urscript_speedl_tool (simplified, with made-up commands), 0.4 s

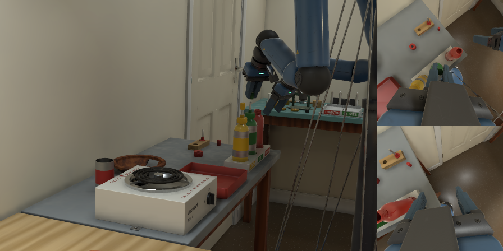R 347 368 2089, -37 86 34, 65 -2 76, 76. L 232 272 1875, -15 87 48, 95 0 30, 15. Base. Camera 521, 0 21 98, 100 -2 0

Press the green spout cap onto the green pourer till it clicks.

right: speedl(in_tool([0.000, 0.000, 0.000, 0.00, 0.00, 0.00]), a=5)
right: rq_move(48)
left: speedl(in_tool([-0.012, -0.004, 0.013, 0.01, 0.00, -0.02]), a=5)
left: rq_move(254)
set_base([0.000, 0.000, 0.000])
